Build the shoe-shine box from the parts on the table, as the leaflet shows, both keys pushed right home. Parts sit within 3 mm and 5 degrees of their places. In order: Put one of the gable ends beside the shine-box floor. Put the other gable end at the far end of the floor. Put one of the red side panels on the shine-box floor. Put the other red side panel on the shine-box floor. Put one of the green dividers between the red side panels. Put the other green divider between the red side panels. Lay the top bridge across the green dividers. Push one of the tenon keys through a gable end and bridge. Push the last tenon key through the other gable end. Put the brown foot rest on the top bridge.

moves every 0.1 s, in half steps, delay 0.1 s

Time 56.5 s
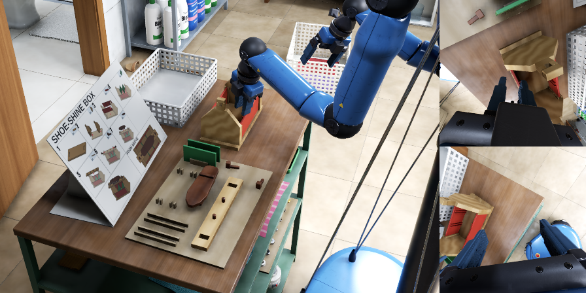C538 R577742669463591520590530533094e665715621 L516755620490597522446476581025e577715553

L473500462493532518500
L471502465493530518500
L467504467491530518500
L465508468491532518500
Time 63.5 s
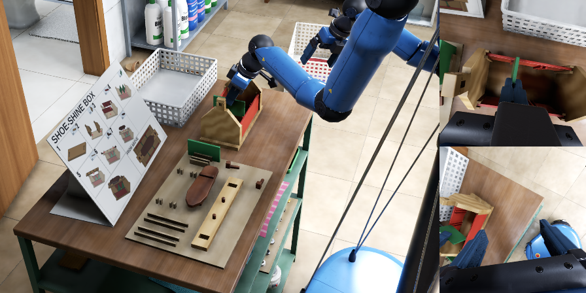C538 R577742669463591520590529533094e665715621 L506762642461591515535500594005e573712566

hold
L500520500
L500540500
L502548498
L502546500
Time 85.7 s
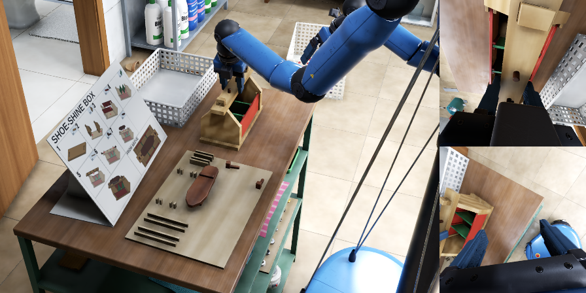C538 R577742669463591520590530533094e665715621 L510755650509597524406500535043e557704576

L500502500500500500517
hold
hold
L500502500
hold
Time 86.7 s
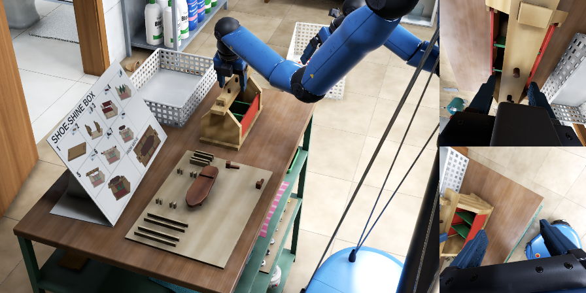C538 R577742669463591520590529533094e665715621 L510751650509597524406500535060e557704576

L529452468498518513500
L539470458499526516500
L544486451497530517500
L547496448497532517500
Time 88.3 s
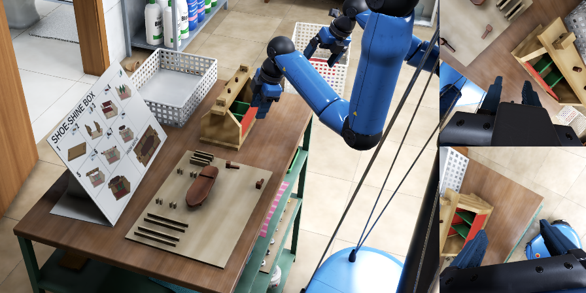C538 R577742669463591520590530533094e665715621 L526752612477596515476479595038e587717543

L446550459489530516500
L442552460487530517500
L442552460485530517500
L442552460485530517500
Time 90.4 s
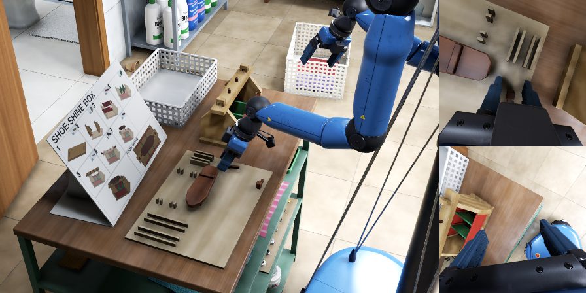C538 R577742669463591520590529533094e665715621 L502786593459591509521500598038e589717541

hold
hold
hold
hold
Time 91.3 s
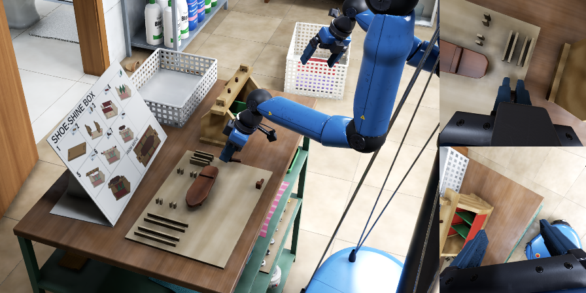C538 R577742669463591520590529533094e665715621 L503779596460591510526501597013e589717540

L539428568492536491500
L540432570494536491500
L540434570496538491500
L542434569497538493500
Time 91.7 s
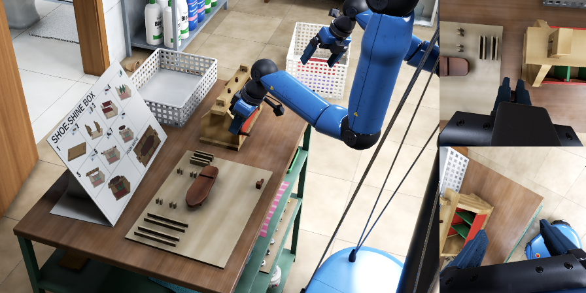C538 R577742669463591520590529533094e665715621 L511763610468594514549503587013e585717544

L540434570497538494500
L540434570497538494500
L536440571499538494500
L530446572499538494500
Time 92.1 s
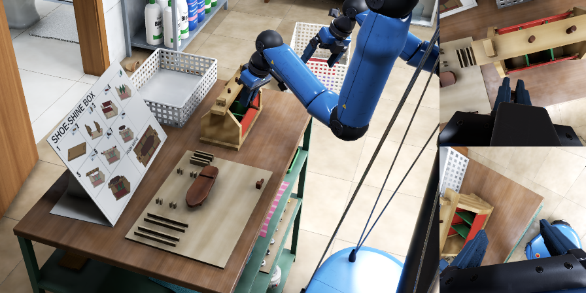C538 R577742669463591520590529533094e665715621 L520748625477595520572503569013e580716552

L524454573499538494500
L520460574501540496500
L514464573503538495500
L510470573504538497500
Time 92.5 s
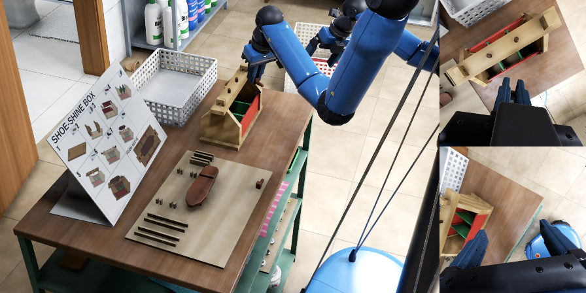C538 R577742669463591520590529533094e665715621 L526738641487596525589500545013e573713565

L506476574506538497500
L502480575506538499500
L500482577506538499500
L498484578508536499500
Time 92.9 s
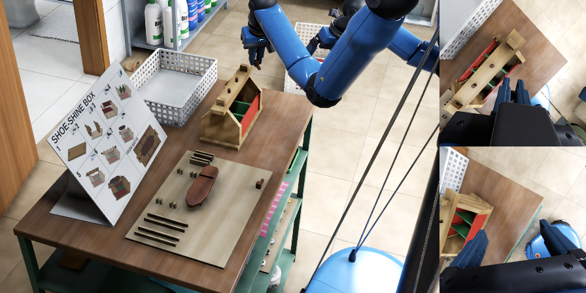C538 R577742669463591520590529533094e665715621 L527733658497595530598497517013e567707577

L496488576510536500500
L496492576510536500500
L494502576510536500500
L496518574511536502500
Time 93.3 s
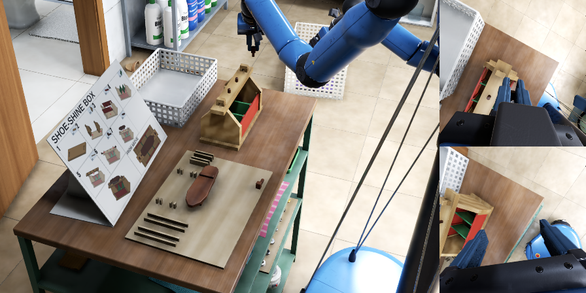C538 R577742669463591520590529533094e665715621 L526730675507594535599497489013e561699588

L496550564511530502500
L497578549511522502500
L497582529506514501500
L498570511
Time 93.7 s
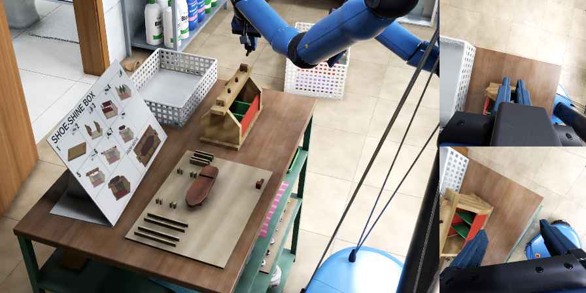C538 R577742669463591520590529533094e665715621 L525740689515591539594499466013e556690597

L500540500502500502500
L500514498
hold
hold
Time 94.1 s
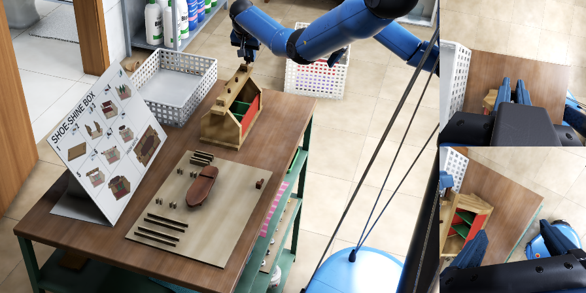C538 R577742669463591520590529533094e665715621 L525750691516590540593500464013e556689598

hold
hold
L501502496
L500504490
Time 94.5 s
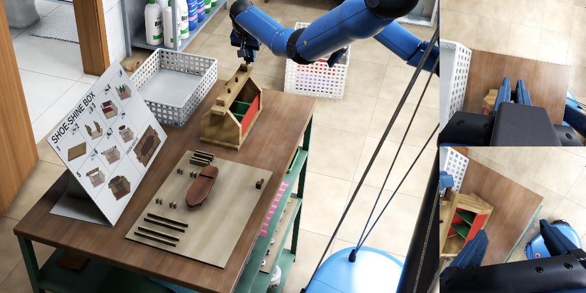C538 R577742669463591520590529533094e665715621 L525750690515590540593500464013e556689598

L497502484
L495500485
L496500491
hold
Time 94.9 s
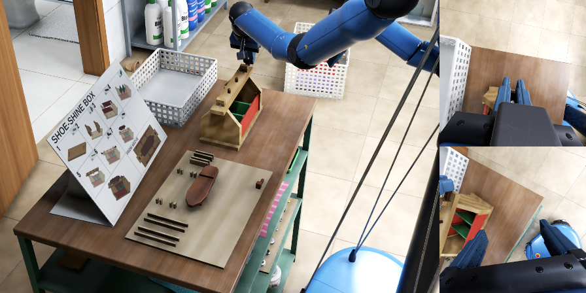C538 R577742669463591520590529533094e665715621 L525750688515590540593500464013e556691596

L500500498498500500500
hold
hold
L495500487
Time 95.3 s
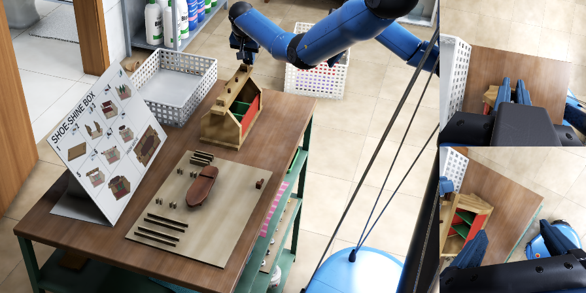C538 R577742669463591520590529533094e665715621 L524751687515591539593500464013e556691596

L491500473
L491500471
L492498479
hold
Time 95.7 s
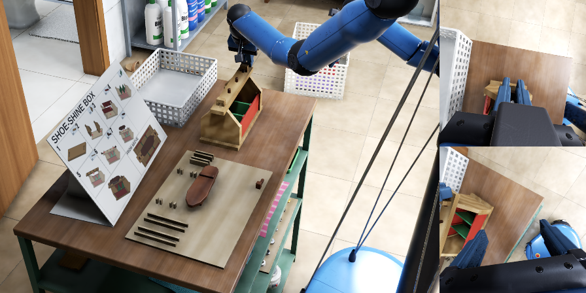C538 R577742669463591520590529533094e665715621 L523750683515591539593500464013e556694592

L500500498
hold
hold
hold
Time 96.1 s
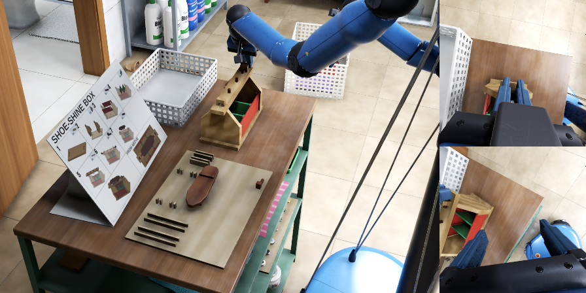C538 R577742669463591520590529533094e665715621 L522751682515591539593500464013e556695591

L500498498500500500517
hold
hold
L500500500
hold
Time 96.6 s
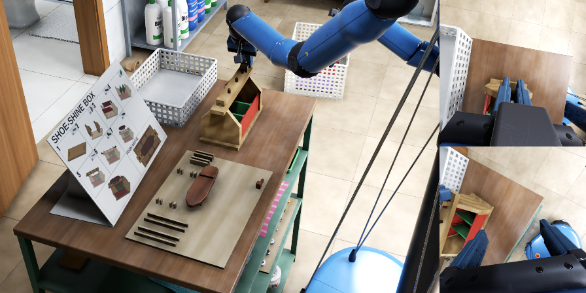C538 R577742669463591520590529533094e665715621 L522750682515591539593500464017e556695591

hold
hold
hold
L500472500
L499446496500500500508
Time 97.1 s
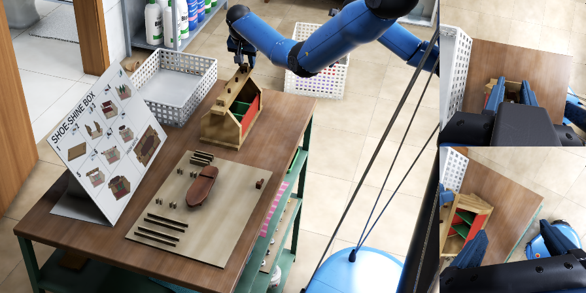C538 R577742669463591520590529533094e665715621 L522751682515591539593500464030e556695591

L500446469
L504464436
L506492411498502500500
L505514399
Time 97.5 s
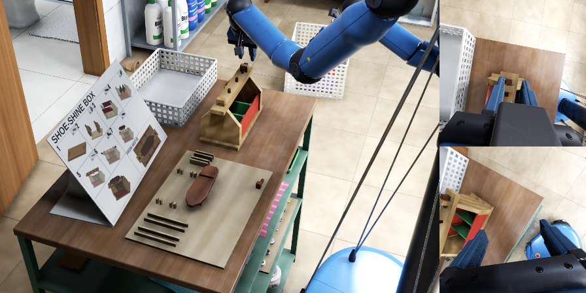C538 R577742669463591520590530533094e665715621 L523740675515591539593500464035e558699586

L504526393498502500500
L504528393496504501500
L505528395
L505530395
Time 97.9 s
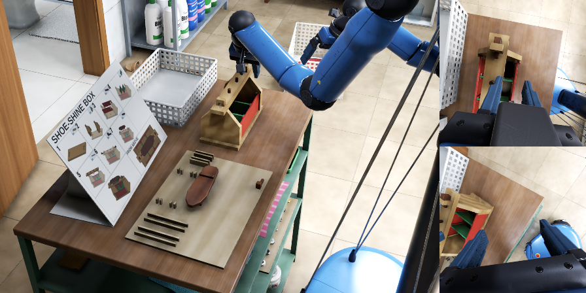C538 R577742669463591520590529533094e665715621 L523744653515591538593501462038e564709570

L504530393496502501500
L505528395
L505528395498502500500
L505530395498502500500
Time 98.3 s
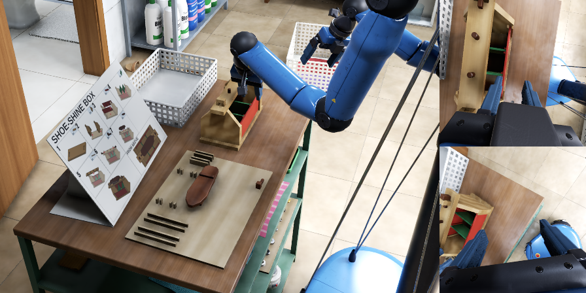C538 R577742669463591520590530533094e665715621 L524750630515592536592501461038e573714555

L505528395496504501500
L505528395
L505528395496502501500
L505528395
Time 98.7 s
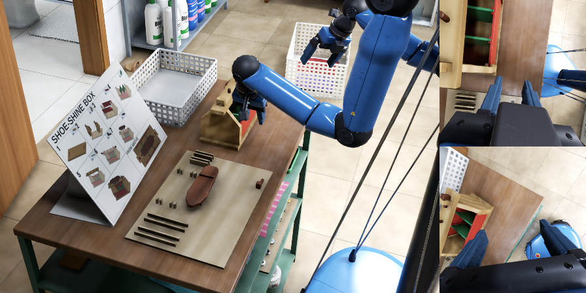C538 R577742669463591520590530533094e665715621 L526756607515593535591500459038e583717544

L505528395496502501500
L505530395496502501500
L503538398496502501500
L503546406496502501500
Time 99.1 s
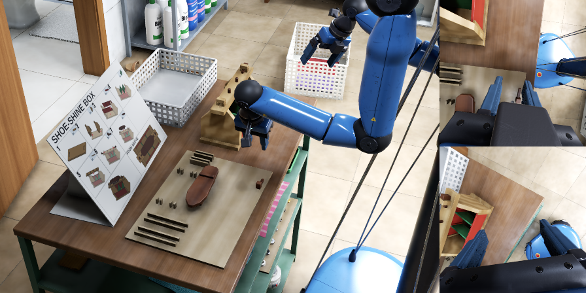C538 R577742669463591520590530533094e665715621 L527762584515593533591500458038e593717539

L503556430
L502560455
L500540478
hold
